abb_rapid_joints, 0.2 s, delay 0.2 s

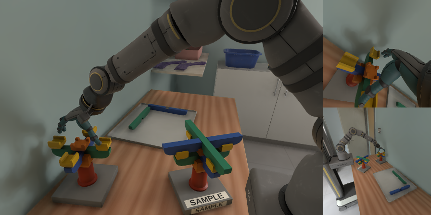R joints 1 39 -8 86 13 18 -9, 632 -56 180, 2 0 -100, 99 -13 2, 81, tips 13 -29 91, 18 108 92, 3 108 93. Torso joints 546. Base. Camera 289 314 492, 25 -87 -42, -96 -28 2
MoveAbsJ [1.1,38.6,-7.8,85.8,12.5,17.9,-8.9], vmax, fine, tool0;
g_MoveTo 80.6;
Set_thumb [12.9,-29.3,91.2];
Set_index [17.7,108.0,91.9];
Set_middle [3.1,108.1,93.1];
Set_torso [546.1];
Set_base [0.0,0.0,0.0];

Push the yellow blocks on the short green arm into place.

MoveAbsJ [21.1,42.1,14.3,82.8,15.1,20.2,-36.0], vmax, fine, tool0;
Set_thumb [13.0,-29.5,91.1];
Set_index [18.2,108.5,91.2];
Set_middle [3.2,108.2,93.1];
Set_base [-0.1,0.1,0.0];
